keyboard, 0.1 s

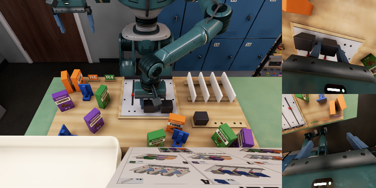R -259 331 627, 0 100 0, -100 0 0, 110. L 27 539 395, 1 100 0, -100 1 1, 46. Base. Camera 1447, -1 76 65, 100 1 0

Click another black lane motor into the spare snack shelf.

L> x9
